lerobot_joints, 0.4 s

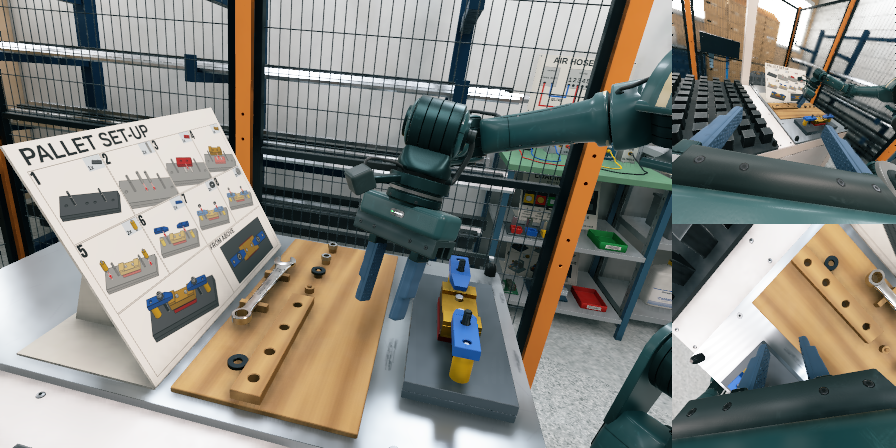R joints 53 58 -51 110 -113 87 26, 480 -276 111, 27 8 -96, 30 -95 0, 42. L joints 18 35 22 103 -66 89 -47, 439 278 287, 31 -95 -7, -95 -31 3, 110. Torso joints 475. Base. Camera 751 78 376, -46 -81 -37, -88 46 8
{"right_j1.pos": 53.0, "right_j2.pos": 58.2, "right_j3.pos": -51.3, "right_j4.pos": 110.3, "right_j5.pos": -112.9, "right_j6.pos": 87.2, "right_j7.pos": 25.9, "right_grip.pos": 38, "left_j1.pos": 17.9, "left_j2.pos": 34.6, "left_j3.pos": 22.2, "left_j4.pos": 103.4, "left_j5.pos": -65.7, "left_j6.pos": 88.8, "left_j7.pos": -47.2, "left_grip.pos": 100, "t1.pos": 474.6, "forward.pos": 0.0, "left.pos": 0.0, "turn_left.pos": 0.0}

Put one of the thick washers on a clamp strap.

{"right_j1.pos": 59.1, "right_j2.pos": 44.0, "right_j3.pos": -53.2, "right_j4.pos": 82.2, "right_j5.pos": -125.8, "right_j6.pos": 89.0, "right_j7.pos": 44.2, "right_grip.pos": 38, "left_j1.pos": 17.9, "left_j2.pos": 34.6, "left_j3.pos": 22.2, "left_j4.pos": 103.3, "left_j5.pos": -65.7, "left_j6.pos": 88.8, "left_j7.pos": -47.3, "left_grip.pos": 100, "t1.pos": 474.6, "forward.pos": 0.0, "left.pos": 0.0, "turn_left.pos": 0.0}
